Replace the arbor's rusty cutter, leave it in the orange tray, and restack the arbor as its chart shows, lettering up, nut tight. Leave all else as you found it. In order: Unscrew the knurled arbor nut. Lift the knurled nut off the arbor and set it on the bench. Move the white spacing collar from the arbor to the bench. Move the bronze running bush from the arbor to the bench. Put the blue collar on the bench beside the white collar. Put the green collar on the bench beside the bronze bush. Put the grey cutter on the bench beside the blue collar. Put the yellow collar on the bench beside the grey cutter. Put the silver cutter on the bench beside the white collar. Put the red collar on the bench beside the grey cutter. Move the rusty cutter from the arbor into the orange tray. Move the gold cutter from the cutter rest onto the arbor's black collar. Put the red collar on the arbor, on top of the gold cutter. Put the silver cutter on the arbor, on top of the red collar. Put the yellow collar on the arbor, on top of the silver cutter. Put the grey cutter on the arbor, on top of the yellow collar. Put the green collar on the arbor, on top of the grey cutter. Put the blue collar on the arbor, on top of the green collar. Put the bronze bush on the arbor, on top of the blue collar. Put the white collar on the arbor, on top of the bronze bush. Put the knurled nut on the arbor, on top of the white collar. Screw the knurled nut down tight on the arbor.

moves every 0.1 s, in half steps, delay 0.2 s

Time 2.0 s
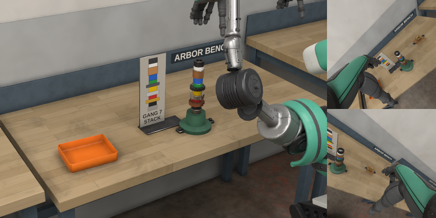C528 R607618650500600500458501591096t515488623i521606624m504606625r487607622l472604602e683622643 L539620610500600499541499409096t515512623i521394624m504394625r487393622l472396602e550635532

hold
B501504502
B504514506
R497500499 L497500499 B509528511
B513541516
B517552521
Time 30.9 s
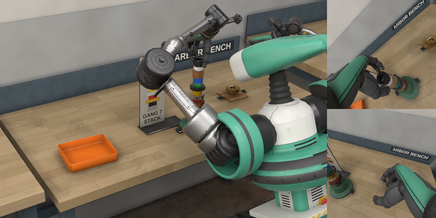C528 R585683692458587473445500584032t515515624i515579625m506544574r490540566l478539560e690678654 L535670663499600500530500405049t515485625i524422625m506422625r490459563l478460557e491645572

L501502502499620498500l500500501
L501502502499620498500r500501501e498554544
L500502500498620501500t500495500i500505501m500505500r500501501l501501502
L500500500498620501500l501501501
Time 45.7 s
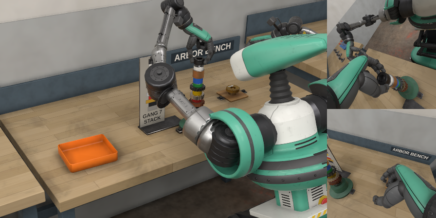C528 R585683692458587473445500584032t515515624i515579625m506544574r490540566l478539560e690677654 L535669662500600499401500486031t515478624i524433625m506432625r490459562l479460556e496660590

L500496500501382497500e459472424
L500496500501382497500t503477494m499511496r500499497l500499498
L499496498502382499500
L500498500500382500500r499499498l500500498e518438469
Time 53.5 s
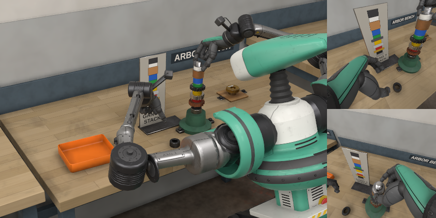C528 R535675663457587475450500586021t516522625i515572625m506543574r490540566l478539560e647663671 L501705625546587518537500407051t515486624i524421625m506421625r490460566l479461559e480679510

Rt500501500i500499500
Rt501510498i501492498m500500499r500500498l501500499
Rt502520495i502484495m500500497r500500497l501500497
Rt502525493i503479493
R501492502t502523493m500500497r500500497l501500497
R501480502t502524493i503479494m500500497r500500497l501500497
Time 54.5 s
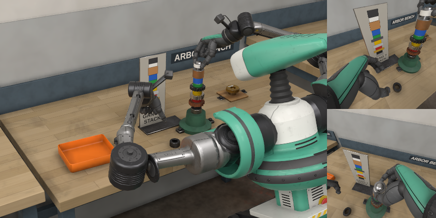C528 R535669663457587475450500586017t515525624i516569625m506544568r490540561l479539555e646660671 L501705625546587518537500407051t515486624i524421625m506421625r490460566l479461559e480679510

R544466534500502500500m500500497r500501497l500501498e532494494
R563498550e557516497
R567536553500502500500e573538499
R557568546m500501498r500501499l500501499e570546498
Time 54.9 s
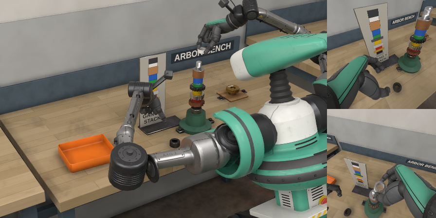C528 R541659667457587475450500587017t515525624i515569625m506544565r490541558l479540553e651659669 L501706625547587518537500407051t515486624i524421625m506421625r490460566l479461559e480680510

R541592533500502500500e564548494
R531606522
R524610516r499501499l500501499
R522612517499502498500
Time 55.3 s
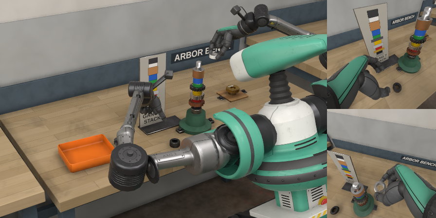C528 R551674676456587476451500587017t515525624i515569625m506545563r490542557l478541551e664669669 L501705625546587518537500407051t515486624i524421625m506421625r490460566l479461559e480681510

R522610517
R522612517
R524612516
R524612516502502499500e536528481
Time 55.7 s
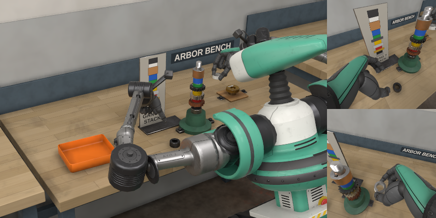C528 R556696679457587476452501588017t515525624i515569625m506545563r490542556l478542551e673678666 L501705625546587518537500407051t515486624i524421625m506421625r490460566l479461559e480681510

R521606515
R519602514
R515594511
R510576509
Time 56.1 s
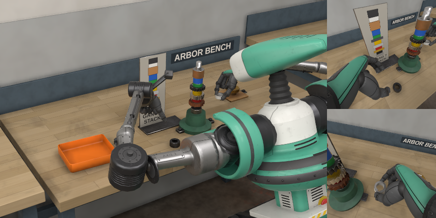C528 R560718683456587477453500588017t515525624i515569625m506545563r490542556l478542551e679684663 L501705625546587518537500407051t515486624i524421625m506421625r490460566l479461559e480680510

R504556505
R502540499
R499524498t501512497i502488497
R500512500t500501500i500499500
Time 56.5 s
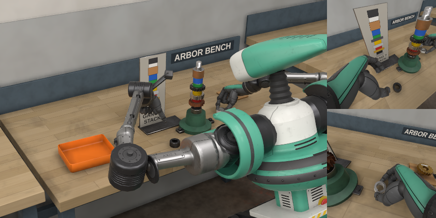C528 R562733684456587477453500588017t515525624i515569625m506545563r490542556l478542551e680687662 L501705625546587518537500407051t515486624i524421625m506421625r490460566l479461559e480680510

Rt500499500i500501500
Rt500498500i500501500
Rt499497500i500502500
Rt499497500i500502500
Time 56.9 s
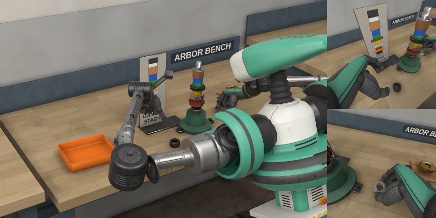C528 R562735684456587477453500588019t516524624i514571625m506545563r490542556l478542551e680688662 L501705625546587518537500407051t515486624i524421625m506421625r490460566l479461559e480680510

Rt499490500i500509500m500499504r500500503l500499503
Rt498488500i500511500m500498507r500499504
Rt498487500i500511500m500498508r501497504l501498506
Rt497490500i500508500m500500506r500499505l501499503
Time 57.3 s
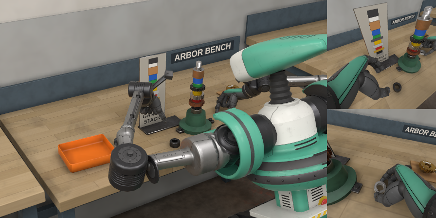C528 R562735684456587477453500588024t516520624i515575625m506544565r490542557l478541552e680688662 L501705625546587518537500407051t515486624i524421625m506421625r490460566l479461559e480680510

R502502499t497492500m500501505
R502490499r500500504l500500502
R501472497t498501500i500499500r500500504l500499504
R499444498t500514500i501489500m500500499r500500501l501499502
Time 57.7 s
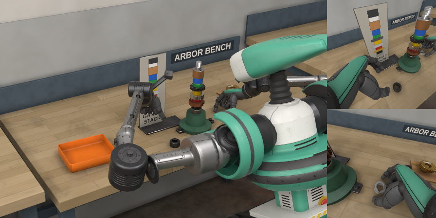C528 R562735684456587477453500588038t516511624i515585625m506543573r490541563l478540556e680688662 L501705625546587518537500407051t515486624i524421625m506421625r490460566l479461559e480680510

R496420495t501517499i501484499m500500497r500500497l501500498
R488404487t501498500i500499500m500500501r500500501l500500501e492470507
R478396479
R472392473500498500500r500500502l500500502
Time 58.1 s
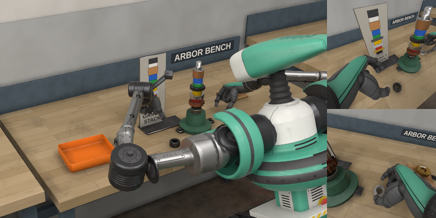C528 R561723684456587477453500588021t515522624i516573625m506544572r490540563l479539557e679684663 L501705625546587518537500407051t515486624i524421625m506421625r490460566l479461559e480680510

R468390470t500496500r500500501
R468390468498496501500i500501500
R467390466i500501500e452458519
R465390467500496500500e447452517
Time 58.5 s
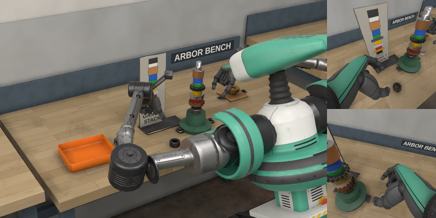C528 R556702678457587477452500588036t515512624i515581625m506544575r490540566l479539559e672678667 L501705625546587518537500407051t515486624i524421625m506421625r490460566l479461559e480680510

R465396467e443450514
R457420463
R448450463t500503500i500497500
R445486464t500505500i500495500
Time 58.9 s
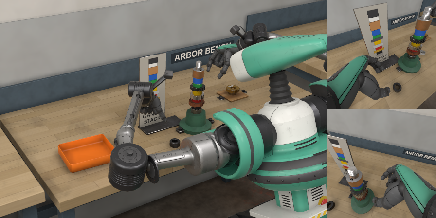C528 R549681671457587475450500587036t515512624i515582625m506544575r490540566l479539559e661668670 L501705625546587518537500407051t515486624i524421625m506421625r490460566l479461559e480680510

R446510468t500505500i500495500
R457522474t500505500i500495500
R469518482501498502500i500495500
R485510491t500503500i500495500
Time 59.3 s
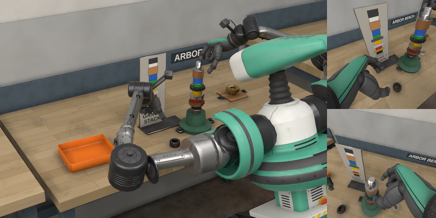C528 R538678664457587475450500587030t515516624i515577625m506544575r490540566l479539559e650666672 L501705625546587518537500407051t515486624i524421625m506421625r490460566l479461559e480680510

Rt500503500i500495500
R500500500t500504500i500495500
Rt500503500
Rt501512498i502488497m500500497r500500498l500500498
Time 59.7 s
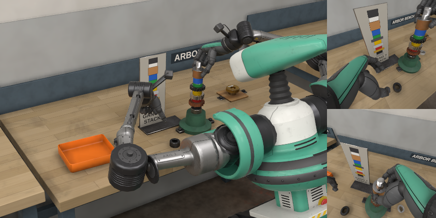C528 R535680663457587475450500586024t515519624i515573626m506544575r490540566l479539559e648666672 L501705625546587518537500407051t515486624i524421625m506421625r490460566l479461559e480680510

Rt502520496i503480495r500500497
Rt502523495i503478494m500500497l501500497
R500492500t501524494i502478494m500500497r500500497
R500480500m500500497r500500497l501501498
R500458500t502523494m500500497l501501498
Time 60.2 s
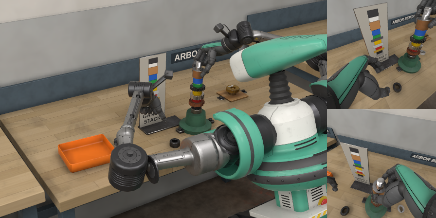C528 R535680663457587475450500586022t515520624i515571625m506544571r490540563l479539556e648666672 L501705625546587518537500407051t515486624i524421625m506421625r490460566l479461559e480680510

R502432499m500500497r500500497l500500498
R504414499m500500497l500500498e485460489
R506408498e482458488
R518418497m500500497r500501497l500501498e499464487
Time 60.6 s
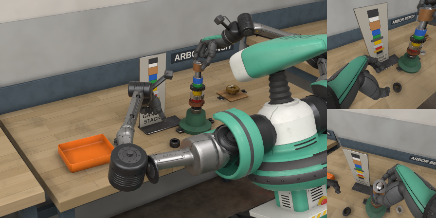C528 R535669663457587475450500586022t515521624i514571625m506544567r490540560l479540554e646661671 L501705625547587518537500407051t515486624i524421625m506421625r490460566l479461559e480680510

R538444498500496500500
R560476499500494500500
R582508499500492500500m500501498r500501499l500501499
R583544497500492500500
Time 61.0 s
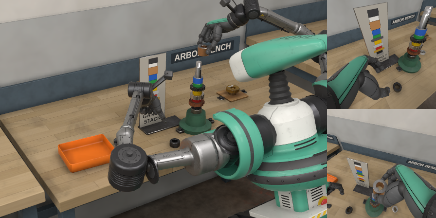C528 R542657662458587474448500585022t515521624i514571625m506544564r490541557l479541552e649657669 L501706625547587518537500407051t515486624i524421625m506421625r490460566l479461559e480680510

R568574497500490500500
R549598498499492498500i504477493r499501499
R537606500499492498500
R532608500500494500500
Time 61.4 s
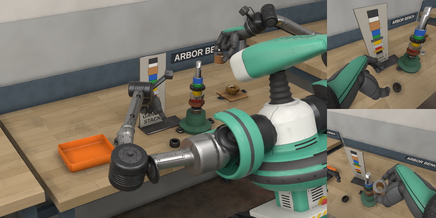C528 R556670662459587472443500582022t515521624i514571625m506545563r490542557l478542551e666667668 L501705625546587518537500407051t515486624i524421625m506421625r490460566l479461559e480680510

R530608499500494500500e563544475
R529608497500494500500e559536470
R530606499499492498500e552530468
R530608499499492498500
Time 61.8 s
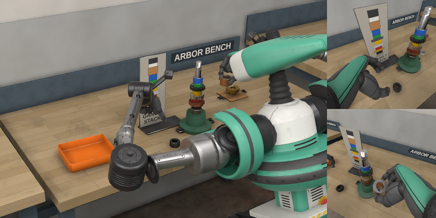C528 R562692662460587470440499580022t515521624i515571625m506545563r490542556l478542551e678677663 L501705625546587518537500407051t515486624i524421625m506421625r490460566l479461559e480680510

R530608499500494500500
R528606500500494500500
R526600500
R520588501500496500500
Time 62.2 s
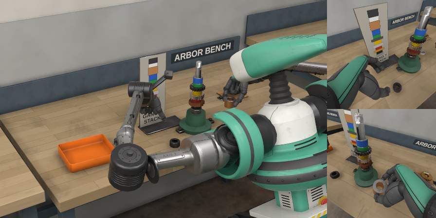C528 R568714661462587468436500577022t515521624i515571625m506545563r490542556l478542551e688683656 L501705625547587518537500407051t515486624i524421625m506421625r490460566l479461559e480680510

R513572499
R506554500
R502538499
R499524498t501512498i501488498
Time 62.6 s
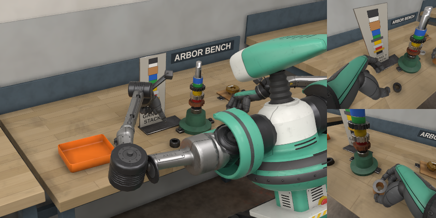C528 R571730661462587467434500575022t515521624i515571625m506545563r490542556l478542551e691686653 L501705625546587518537500407051t515486624i524421625m506421625r490460566l479461559e480680510

R499510498t500501500i500499500
R500504500t500499500i500501500
Rt500498500i501501500
Rt500498500i500502500
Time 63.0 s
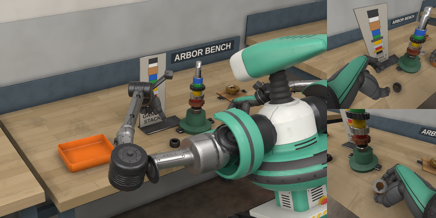C528 R570733661462587468434500575025t515519624i515573625m506545563r490542556l478542551e691686654 L501705625546587518537500407051t515486624i524421625m506421625r490460566l479461559e480680510

Rt500498500i500502500
Rt500492500i500509500m500499504r500500503l500499501
Rt500494500i500508500m500498507r500499504l501497503
Ri500506500m500498508r501497505l501498505
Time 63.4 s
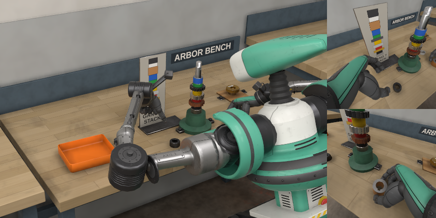C528 R570734661462587467434500575029t515516624i515576625m506544563r490542557l478542551e690686654 L501705625546587518537500407051t515486624i524421625m506421625r490460566l479461559e480680510

Rm500500506r500499506l500499503
R500496500m500501505l500500502
R502486499r500501503l500500502
R502472499r500500502
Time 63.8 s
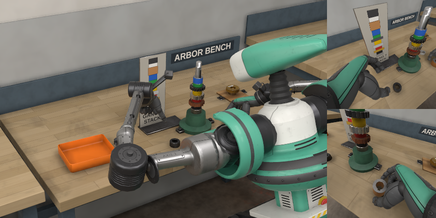C528 R570733661462587467434500575036t515511624i515582625m506543572r490540563l478539556e690686654 L501705625546587518537500407051t515486624i524421625m506421625r490460566l479461559e480680510

R500450500r500500502
R494428500t500503500i500497500l501500503
R483412505500504500500t500506500i500494500l501500502
R470406510500508500500t500502500i500498500e463478532
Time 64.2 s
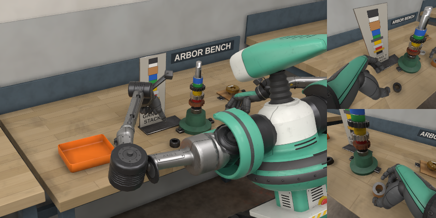C528 R570724662462587467434500576036t515512624i515582626m506544574r490540566l478539558e690685654 L501705625546587518537500407051t515486624i524421625m506421625r490460566l479461559e480680510

R458404513500510500500t501507499i501494499r500500499
R450404516500512500500t500499500i500502500r500499500
R447404517500512500500r500499500
R445404518500514500500r500500501
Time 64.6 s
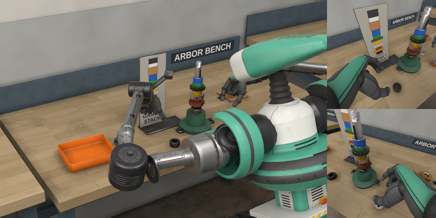C528 R562706664461587470439500580028t515517624i515576625m506544574r490540566l479539559e681680661 L501705625546587518537500407051t515486624i524421625m506421625r490460566l479461559e480680510

R444406516500514500500i500501500
R442414512500512500500r500501500e421456530
R438438501501510502500
R436468491501508502500t500503500i500497500
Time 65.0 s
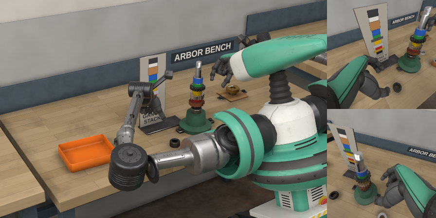C528 R551687668458587473447500585032t515514624i515579625m506544574r490540566l479539559e665673669 L501705625546587518537500407051t515486624i524421625m506421625r490460566l479461559e480680510

R441498481t500505500i500495500
R448516478t500505500i500495500
R461520477t500505500i500495500
R472516483t500504500i500495500
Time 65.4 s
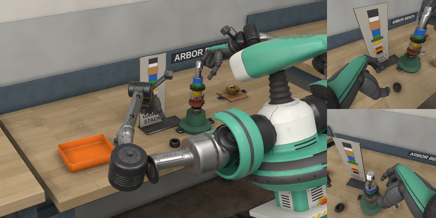C528 R539685665457587475450500586026t515518624i515575625m506544574r490540566l479539559e653670672 L501705625546587518537500407051t515486624i524421625m506421625r490460566l479461559e480680510

R485508491t500504500i500495500
Rt500504500i500495500
Rt500504500i500494500
R502500499t500504499i500495499
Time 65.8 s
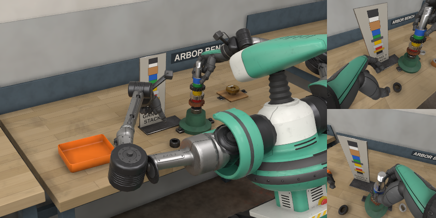C528 R535687662457587475450500586020t515522625i515570626m506544574r490540566l479539559e649670673 L501705625546587518537500407051t515486624i524421625m506421625r490460566l479461559e480680510

Rt501512497i502487496m500500498r500500498l500500498
Rt502521494i503479493m500500497r500500497
R500500500t502522494i503478493m500500497l501500497
R500492500t502523494i503478493m500500497r500500497
R500480500m500500497r500500497l501501498
R500458500m500500497l500500498
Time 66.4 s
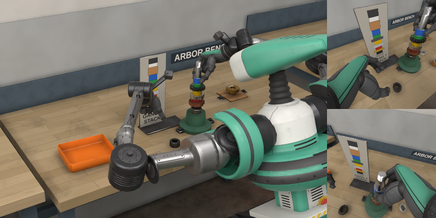C528 R535687662457587475450500586017t515524624i515569625m507544571r490540563l479539557e649670673 L501705625546587518537500407051t515486624i524421625m506421625r490460566l479461559e480680510

R502434499m500500497r500500497l500500498
R502414499
R502406499m500500497r500500497l500501498
R504408500e484456487
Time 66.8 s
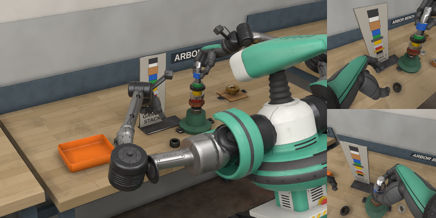C528 R535678663457587475450500586017t515524624i515569625m507544567r490540560l479540554e647666672 L501705625546587518537500407051t515486624i524421625m506421625r490460566l479461559e480680510

R511416506m500500497r500501498l500501498
R529438519500502500500
R548472534500504500500
R563506550500506500500m500501499r499501499l500501499
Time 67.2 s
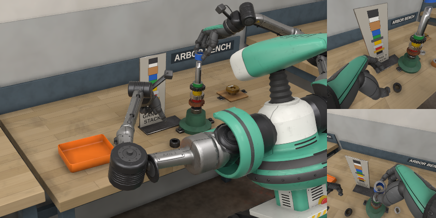C528 R536660663457587475450500586017t515524624i515569625m507544564r490541558l479541552e645658670 L501705625546587518537500407051t515486624i524421625m506421625r490460566l479461559e480679510

R571538553500506500500
R569564548500506500500
R557584540500506500500r500501499
R545598531
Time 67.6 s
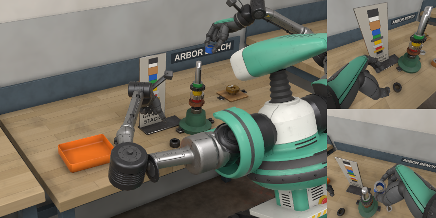C528 R549663673456587477453500588018t515524624i515569625m507545563r490542557l478542551e659665670 L501706625547587518537500407051t515486624i524421625m506421625r490460566l479461559e480679510

R540602529499504498500
R539602527499504498500
R540600529500504500500
R540600529500504500500
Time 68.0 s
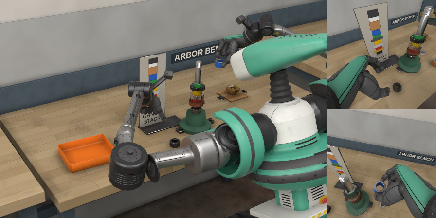C528 R558683680455587478456500590018t515524624i515569625m507545563r490542556l478542551e672675666 L501705625547587518537500407051t515486624i524421625m506421625r490460566l479461559e480679510

R540602529500504500500
R539602527500504500500
R539602527502504499500
R539598527502504499500
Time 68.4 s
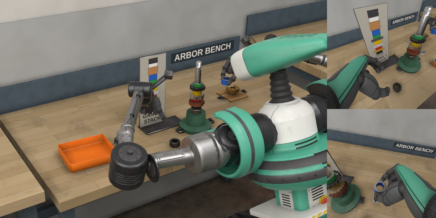C528 R566703686455587479458500591018t515524624i515569625m507545563r490542556l478542551e683682660 L501705625547587518537500407051t515486624i524421625m506421625r490460566l479461559e480679510

R534594525500504500500
R527584519
R515572511
R509554505
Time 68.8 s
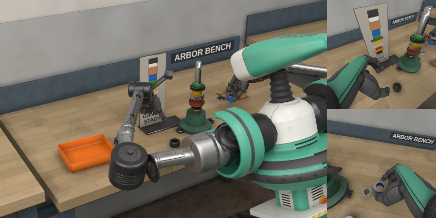C528 R573723691454587480461500592018t515524624i515569625m507545563r490542556l478542551e689685655 L501705625546587518537500407051t515486624i524421625m506421625r490460566l479461559e480679510

R503538501
R500524500t500511497i501489497
R499512498t500501500i500499500
Rt500499500i500501500
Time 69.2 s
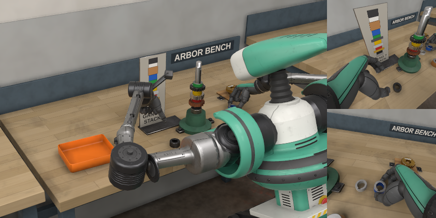C528 R575734692454587480461500592018t515524624i515569625m507545563r490542556l478542551e689687655 L501705625546587518537500407051t515486624i524421625m506421625r490460566l479461559e480679510

Rt500499500i500502500
Rt500498500i500502500
Rt500497500i500502500
R500500500t500492500i500508500m500499504r500500503l500498502
Ri500507500m500498507r500499504l501497503
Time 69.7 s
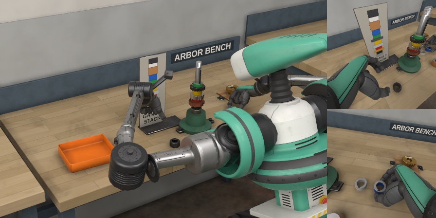C528 R575735692454587480461500592022t515521624i515572625m507545563r490542556l478542551e689687655 L501705625546587518537500407051t515486624i524421625m506421625r490460566l479461559e480679510

Rt500495500m500498508r500497505l500499504
Rm500500506r500499506l500499503
R500496500m500501505l500500502
R500486500l501500502
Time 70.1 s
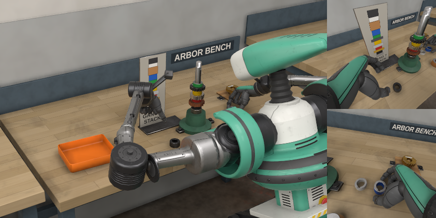C528 R575735692454587480461500592031t515514624i515579625m507543570r490540561l478540554e689687655 L501705625546587518537500407051t515486624i524421625m506421625r490460566l479461559e480679510

R500470500r500500502
R499446498l500500502
R493424492l500500502
R477412481500498500500r500500501
